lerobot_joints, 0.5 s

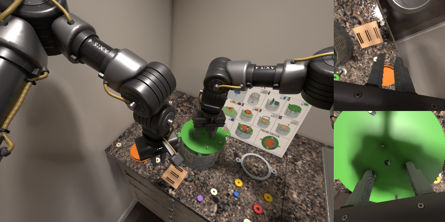R joints 98 9 -111 85 -71 10 -23, 554 -87 151, 0 0 -100, 16 -99 0, 57. L joints 113 7 -110 127 -63 8 -123, 380 72 212, 0 0 -100, -49 87 0, 18. Torso joints 884. Base. Camera 132 13 674, 72 9 -69, 13 -99 0
{"right_j1.pos": 98.5, "right_j2.pos": 8.6, "right_j3.pos": -110.9, "right_j4.pos": 84.6, "right_j5.pos": -71.3, "right_j6.pos": 10.1, "right_j7.pos": -23.1, "right_grip.pos": 52, "left_j1.pos": 113.0, "left_j2.pos": 7.5, "left_j3.pos": -110.3, "left_j4.pos": 126.9, "left_j5.pos": -63.0, "left_j6.pos": 8.3, "left_j7.pos": -123.3, "left_grip.pos": 16, "t1.pos": 883.6, "forward.pos": 0.0, "left.pos": 0.0, "turn_left.pos": 0.0}

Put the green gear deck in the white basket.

{"right_j1.pos": 97.2, "right_j2.pos": 7.5, "right_j3.pos": -111.1, "right_j4.pos": 83.7, "right_j5.pos": -70.6, "right_j6.pos": 9.2, "right_j7.pos": -22.9, "right_grip.pos": 43, "left_j1.pos": 113.0, "left_j2.pos": 7.6, "left_j3.pos": -110.3, "left_j4.pos": 127.0, "left_j5.pos": -63.0, "left_j6.pos": 8.3, "left_j7.pos": -123.3, "left_grip.pos": 16, "t1.pos": 883.7, "forward.pos": 0.0, "left.pos": 0.0, "turn_left.pos": 0.0}
